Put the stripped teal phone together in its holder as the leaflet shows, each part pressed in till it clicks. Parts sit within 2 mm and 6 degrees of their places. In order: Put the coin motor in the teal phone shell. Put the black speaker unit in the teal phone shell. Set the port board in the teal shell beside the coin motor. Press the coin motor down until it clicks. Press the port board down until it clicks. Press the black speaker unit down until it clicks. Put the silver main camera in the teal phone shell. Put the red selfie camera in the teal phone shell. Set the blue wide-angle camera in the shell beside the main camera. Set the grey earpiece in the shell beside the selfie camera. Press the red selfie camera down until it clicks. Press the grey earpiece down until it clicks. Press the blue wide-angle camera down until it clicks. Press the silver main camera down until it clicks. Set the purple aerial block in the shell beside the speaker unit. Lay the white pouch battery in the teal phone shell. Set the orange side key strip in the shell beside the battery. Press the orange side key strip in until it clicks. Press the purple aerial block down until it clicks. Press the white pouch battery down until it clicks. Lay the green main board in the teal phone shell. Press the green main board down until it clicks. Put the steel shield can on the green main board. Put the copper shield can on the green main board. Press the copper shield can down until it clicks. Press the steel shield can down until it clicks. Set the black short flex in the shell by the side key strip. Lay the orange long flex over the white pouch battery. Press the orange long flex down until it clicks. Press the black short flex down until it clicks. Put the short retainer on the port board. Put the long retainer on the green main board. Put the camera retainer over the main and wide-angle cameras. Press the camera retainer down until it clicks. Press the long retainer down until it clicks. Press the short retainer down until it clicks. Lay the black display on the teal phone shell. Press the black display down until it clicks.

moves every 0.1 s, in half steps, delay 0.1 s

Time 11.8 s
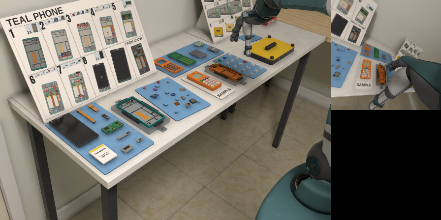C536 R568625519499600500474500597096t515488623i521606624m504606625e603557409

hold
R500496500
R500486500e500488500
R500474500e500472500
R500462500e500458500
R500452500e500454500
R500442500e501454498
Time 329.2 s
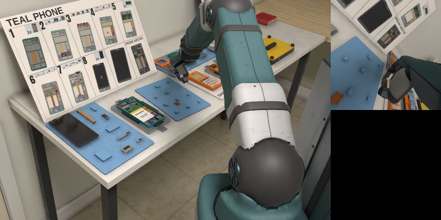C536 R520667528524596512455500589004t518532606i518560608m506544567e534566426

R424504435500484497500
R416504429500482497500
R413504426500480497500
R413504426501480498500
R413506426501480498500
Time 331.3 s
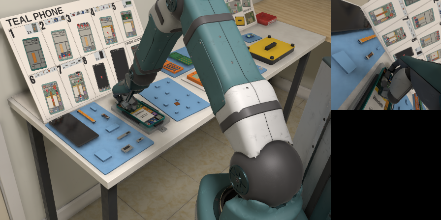C536 R475675490520596521427500568004t518532607i519560608m506544568e513555413

R500506500
hold
R500500500500500500500t500501499i500498499
Ri500499500
R500500500t500499500i500501500
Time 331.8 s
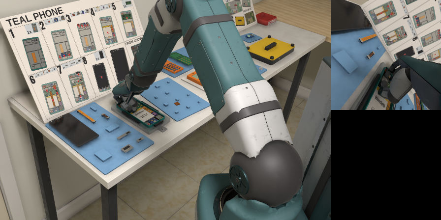C536 R476676490520596521427500568004t518532607i519560608m506544568e513555413

Rt500496501i500503500
Rt500495501i500504500
Rt500498500i499504500m500500502
Ri499503500m500500504
Rm500500505
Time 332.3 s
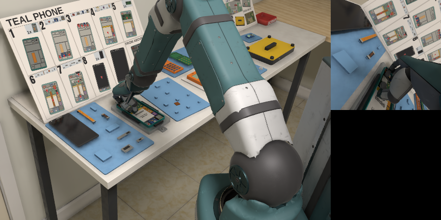C536 R476676490520596521427500568010t518528607i518563608m506544568e513555413

Rm500500504
R500492500
R501484498
R502472494m500500501
R503464490
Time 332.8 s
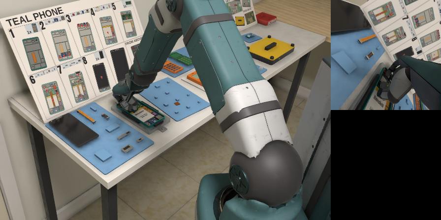C536 R476675490520596521427500568010t518529607i518565608m506544573e513554413

R505456488
R506458487
R505472491
R501488496
hold
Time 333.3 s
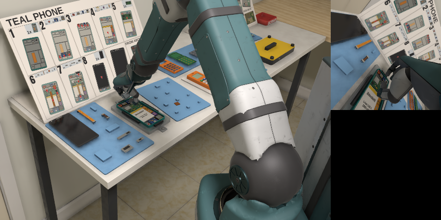C536 R477665487520596521427500568010t518529607i518565608m506544574e515547408

hold
B500500501
B497500507
B492500519
B486500532
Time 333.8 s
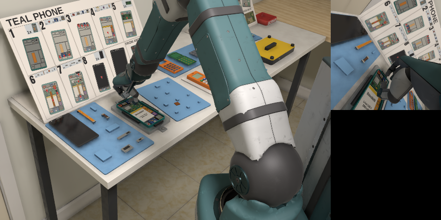C536 R476665487520596521426500568010t518529607i518565608m506544574e515547407

R501500498 B480499542
B475499551
R498500499 B471499558
B468499564
B466499570
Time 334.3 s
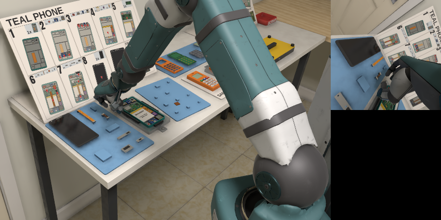C536 R463665471515596524415500553010t518529607i518565608m506544574e516547401

B466499572
B467499572
B469499569
R498500499 B472499563
B477499554
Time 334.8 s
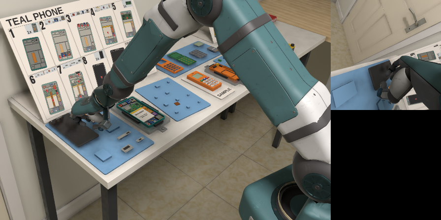C536 R451665446508596528404500528010t518529607i518565608m506544574e521547392

B482500542
R500500500 B487500530
B492500518
hold
R499500502 B496500505
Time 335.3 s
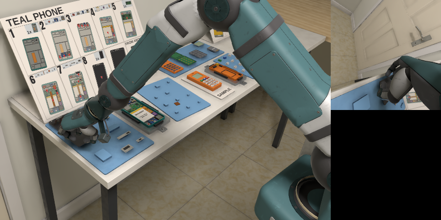C536 R448665433504596528401500515010t518529607i518565608m506544574e525547389

B491500506
R502500501 B484500508
B478500508
B473500510
B467500511
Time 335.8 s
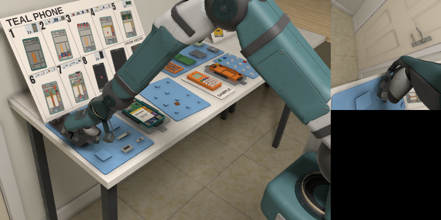C536 R450665433504596529401500513010t518529607i518565608m506544574e528547391

B463500513
B457500516
B453500519
B448500521
B444499523
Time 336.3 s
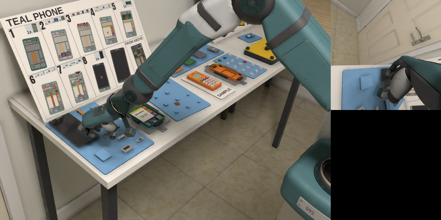C536 R462665439502596529400500507010t518529607i518565608m506544574e542547401

B440499526
B437499527
R500500500 B433499528
B430498530
B428498531
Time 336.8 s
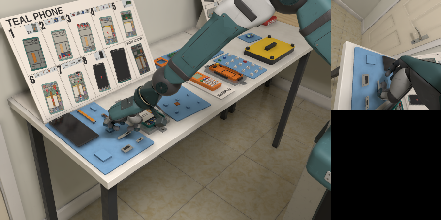C536 R478665449500596529400500499010t518529607i518565608m506544574e561547418

B426498531
B424498530
B422498532
B421498532
B421498533
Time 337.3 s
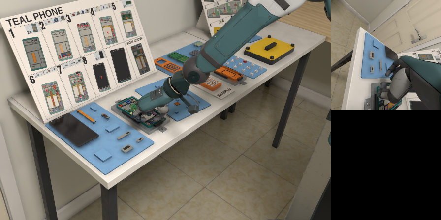C536 R497665462496596529401500488010t518529607i518565608m506544574e583547441

B421498533
R500500497 B421497533
B422497533
B423498531
B424498530
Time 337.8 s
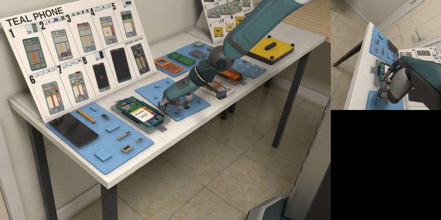C536 R515665478493596528403500476010t518529607i518565608m506544574e603547467

B426498531
B427498531
B430498528
B433498527
R500500500 B437498525
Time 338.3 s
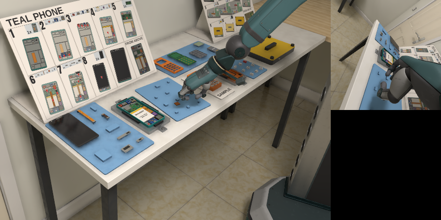C536 R530665496490596527406500465010t518529607i518565608m506544574e619547495

B441498523
B445499522
B449499520
B454499519
B458499518
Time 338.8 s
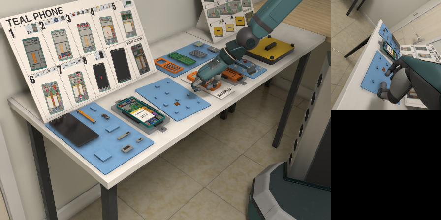C536 R541665512488596526409500458010t518529607i518565608m506544574e629547517

R499500502 B463499515
R499500502 B468499512
B474499510
B479499507
B485500506
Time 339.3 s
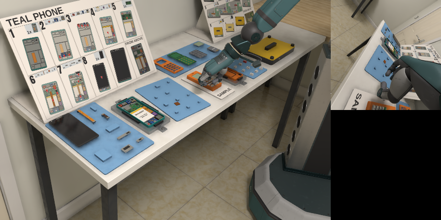C536 R547665521487596525412500453010t518529607i518565608m506544574e635547531

B491500504
hold
hold
hold
hold
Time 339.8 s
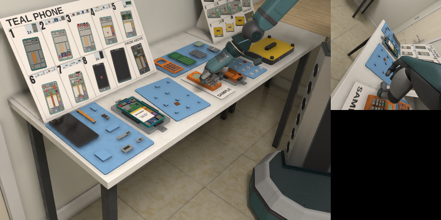C536 R548665524486596525412500452010t518529607i518565608m506544574e636547535

hold
hold
hold
hold
R485502493t500499500
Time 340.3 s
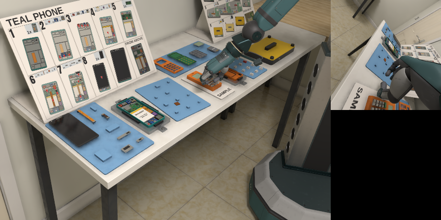C536 R548665523486596525412500452010t518529607i518565608m506544574e636547535

R467504483500498500500
R443508471500496500500
R427510463502494501500
R415512456502494501500
R409512454502494501500
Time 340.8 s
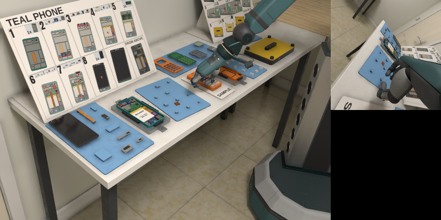C536 R537667518486596525414500450011t518528607i518565608m506544574e631554532

R413514455500494503500
R425516459
R450524472499498502500
R475528487
R491520495
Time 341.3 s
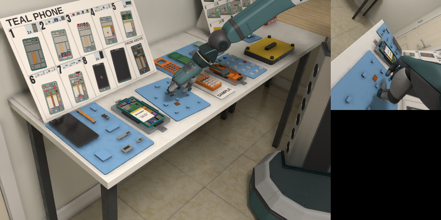C536 R518671508485596525416501446011t518528607i518565608m506544574e622573528

hold
R501500498
hold
R501502498502498501500
R504514495
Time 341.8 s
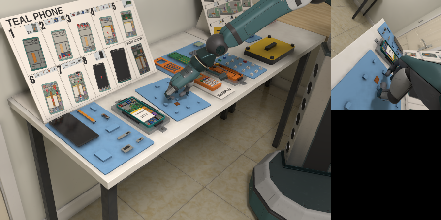C536 R517673508484596525416500446011t518528607i518565608m506544574e621575528

R508526494502496501500
R507530495
R503524497
R501516498
R501512498
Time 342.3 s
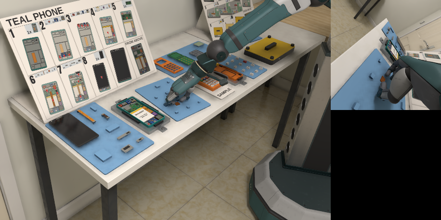C536 R518679507483595526417500444011t518528607i518565608m506544574e620578527

hold
hold
Rt500505500i500495500
hold
hold
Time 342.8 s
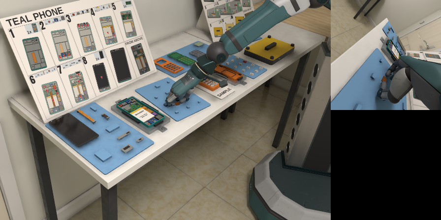C536 R517680506482595525417499444008t518530607i518564608m506544574e620579527

R502506501i501495500
Rt500502500i501495500
hold
Rt500499499i500499499
Rt500501498i500497498m500500497
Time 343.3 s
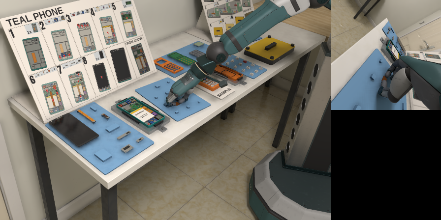C536 R517679506482595525417499444004t518533607i518560608m506544574e620579527

hold
R503502503t501503499i501496499m500500497
Rm500500497
R502500501m500500497
Rm500500497
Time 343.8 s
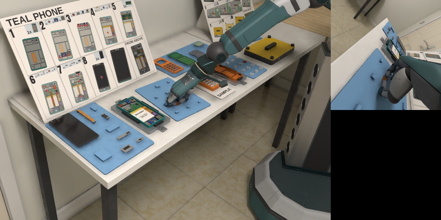C536 R517680507483595525417500444004t518533606i519560607m506544570e620579527

R500496500
R500492500t500502499i500498500m500500497
R500484500m500500499
R502476501i500498499
R500464500t500501499m500500501
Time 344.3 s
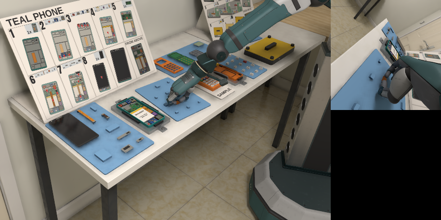C536 R518678507483595525417500444004t518533606i518560608m506544566e620578527

R500454500
R500444500
R500440500
R500458500
hold
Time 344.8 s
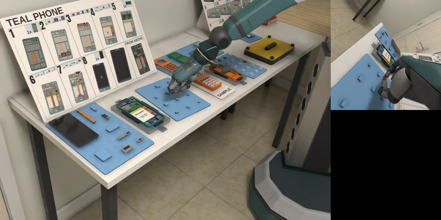C536 R518665507483595525417500444004t518533606i518560608m506544567e623570528

hold
hold
R516490503
R533478507
R557460513
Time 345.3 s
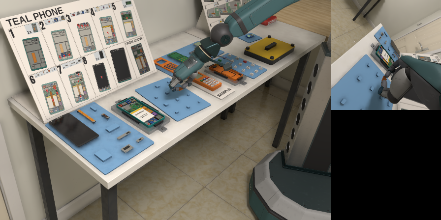C536 R520663507483595525417500444004t518533606i518560608m506544567e624567528

R573448516
R586440519
R593438519
R587442517i500497499
R573452516t500503499i500496498
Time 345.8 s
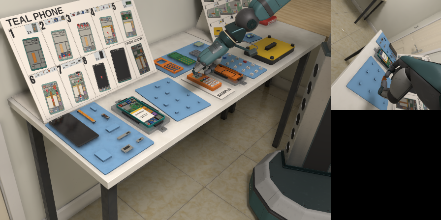C536 R539649511482595525417499444004t518533606i518560608m506544567e637546530

R544470510m500500499
hold
R502500501m500501498
Rt501502499i501497499m500501500
Rm500500501
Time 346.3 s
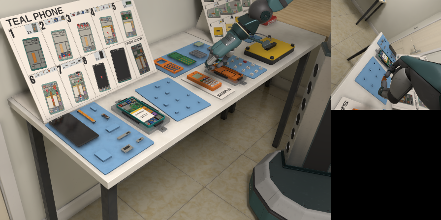C536 R547644512483595525417500444004t517532607i518559608m506544566e645538532

B502500499
Rt500502499i500499500 B506500496
Rm500500501 B512500493
Rt499504501i500496501m500500507 B498500501
hold
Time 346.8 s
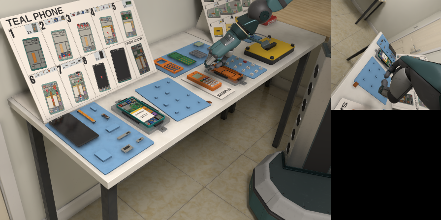C536 R546644511483595526416500445000t518535605i519557607m506544567e645538530

Rt499504501i500496501
Rt500504500i500497500m500500502
Rt500504500
Rt500502499i500499499
Rt501502498i501497498m500500499
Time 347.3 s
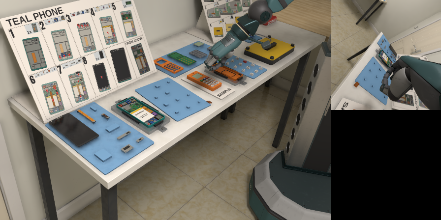C536 R547644512483595526417500444000t517540607i519553608m506543574e645538532

Ri501496498m500500497
hold
Rm500500497
Rt500502499m500500497
hold
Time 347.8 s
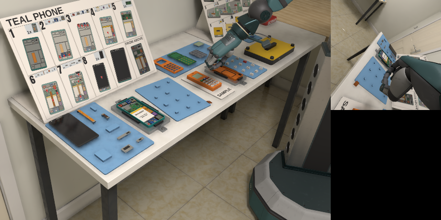C536 R547644513483595525417500445000t518540606i520551608m507543570e645538532

Rm500500498
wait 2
Rt500501499i500498499 B498500498
B490500492
Ri500499499 B480500485
B476500482
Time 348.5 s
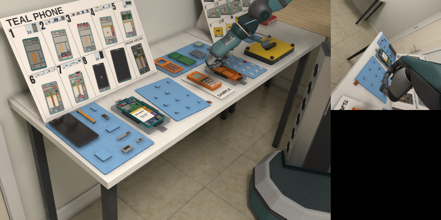C536 R547644514483595526416500445000t517539606i519551608m507544568e645538534

B484500488
hold
hold
hold
hold
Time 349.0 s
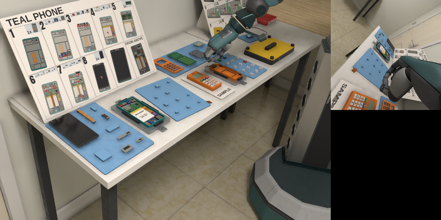C536 R547644526484595526415500448000t517539606i519551607m507544568e646538542

hold
hold
R499512494
R500528487500498500500t500497500i499504500m500500502
R499548476500496500500t500491502i499511501m500500505
